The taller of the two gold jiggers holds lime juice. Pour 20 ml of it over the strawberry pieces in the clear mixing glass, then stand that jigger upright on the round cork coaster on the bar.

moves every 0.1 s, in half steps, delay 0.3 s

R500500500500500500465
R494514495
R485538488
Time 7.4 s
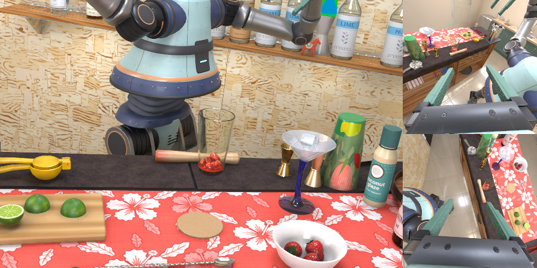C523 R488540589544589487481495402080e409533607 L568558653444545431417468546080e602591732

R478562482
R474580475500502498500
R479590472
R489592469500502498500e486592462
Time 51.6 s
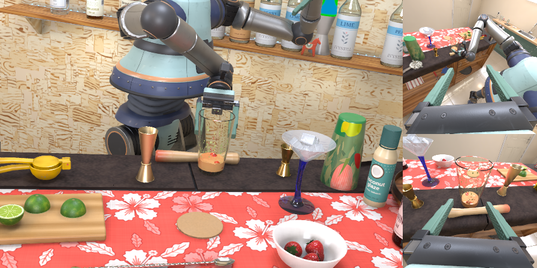C523 R523624554495541409400499505080e483560568 L568558653444545431417468546080e602591732

R494520457
R495524451
R497524449e486504497
R497522453e486504497
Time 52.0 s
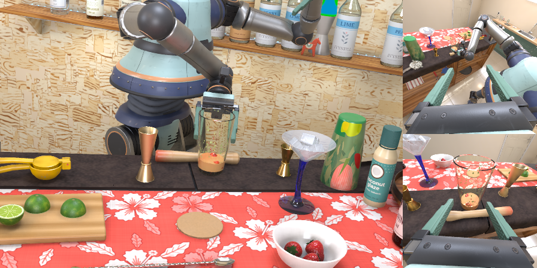C523 R522626549495541409400499505080e480561567 L568558653444545431417468546080e602591732

R498516460498500498500e482514494
R497514470e479520492
R498508478500500500500e482516494
R499504488
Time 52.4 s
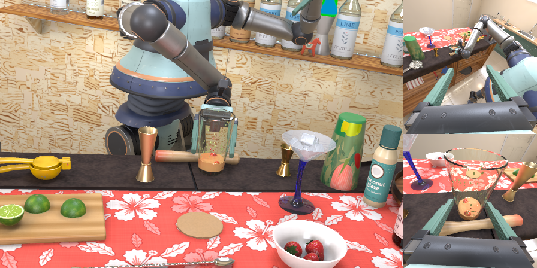C523 R521631538495541409400499506080e476563565 L568558653444545431417468546080e602591732

hold
hold
hold
R500500500500500500460
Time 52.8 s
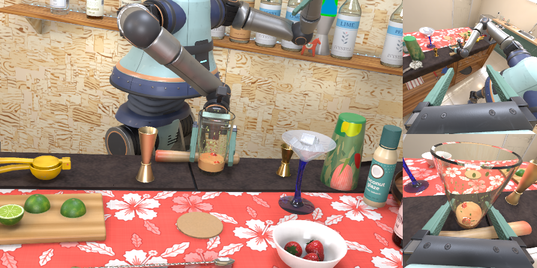C523 R521633533494541409400500506080e473566564 L568558653444545431417468546080e602591732

R500500500500500500460
R500500500500500500460
R500500500500500500460
R500500500500500500490
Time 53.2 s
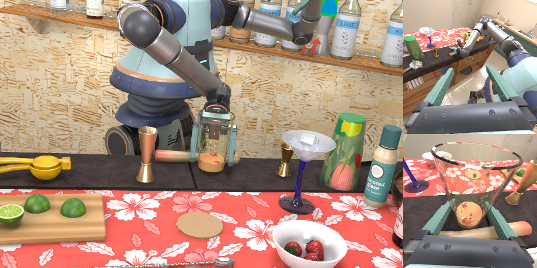C523 R521633533495541409400500506078e473566564 L568558653444545431417468546080e602591732

R500500500500500500490
R500500500500500500490
hold
hold
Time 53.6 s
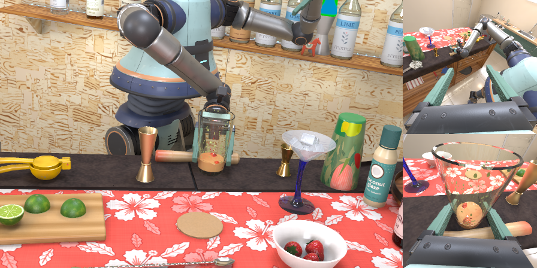C523 R521633533495541409400500506069e473566564 L568558653444545431417468546080e602591732

hold
hold
hold
hold
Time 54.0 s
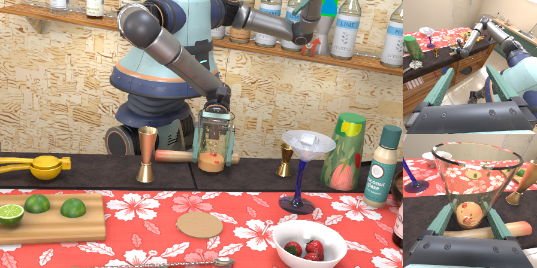C523 R521633533495541409400500506069e473566564 L568558653444545431417468546080e602591732

hold
hold
hold
hold
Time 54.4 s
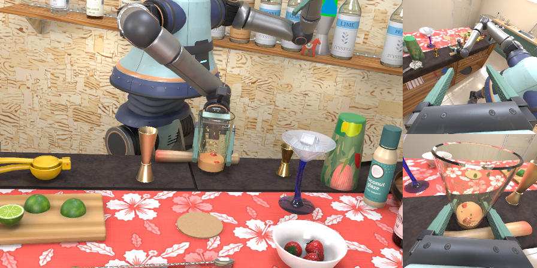C523 R521633533495541409400500506069e473566564 L568558653444545431417468546080e602591732

hold
hold
hold
hold
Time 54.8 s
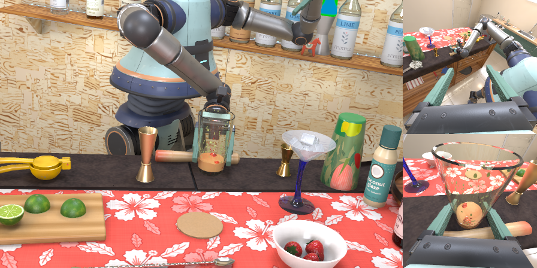C523 R521633533495541409400500506069e473566564 L568558653444545431417468546080e602591732

hold
hold
hold
hold
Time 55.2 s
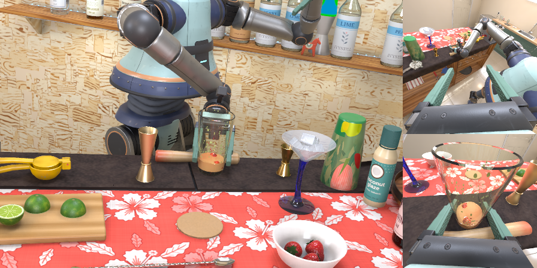C523 R521633533495541409400500506069e473566564 L568558653444545431417468546080e602591732

hold
hold
hold
hold
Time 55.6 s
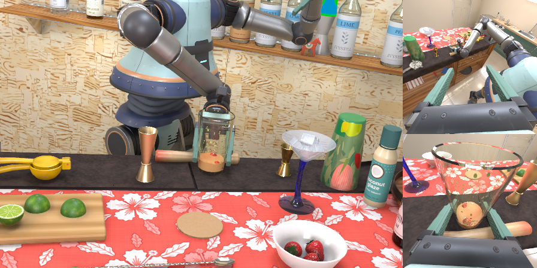C523 R521633533495541409400500506069e473566564 L568558653444545431417468546080e602591732

hold
hold
hold
hold
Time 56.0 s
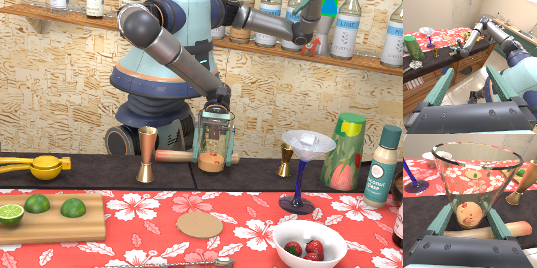C523 R521633533495541409400500506069e473566564 L568558653444545431417468546080e602591732

hold
hold
hold
R500486500
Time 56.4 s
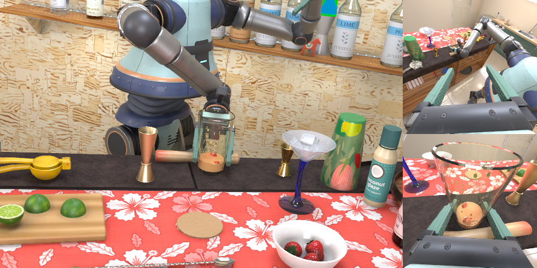C523 R521633533495541409400500506069e473566564 L568558653444545431417468546080e602591732

R500468500
R498446500
R494432499
R492420497
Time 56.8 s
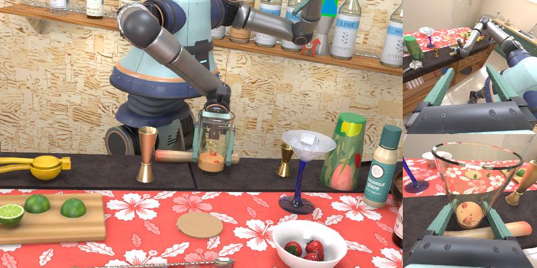C523 R521633533495541409400500506069e472566564 L568558653444545431417468546080e602591732

R488416495498498500500e451464505
R479414492e441466508
R469416491498498502500e433476509
R459422488499496508500e425498508
